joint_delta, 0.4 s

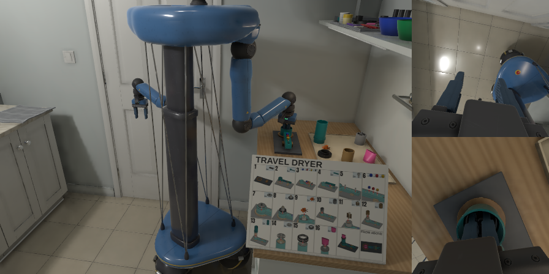R joints 20 -4 115 8 -99 -32, 438 -310 860, 24 6 -97, 25 -97 0, 10. L joints 90 0 110 0 -110 -60, 80 564 849, 0 0 -100, 50 -87 0, 56. Torso joints 696. Base. Camera -1067 -945 1547, 70 58 -42, 64 -77 0

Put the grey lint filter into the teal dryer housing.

R500500496500504499515 B500500500
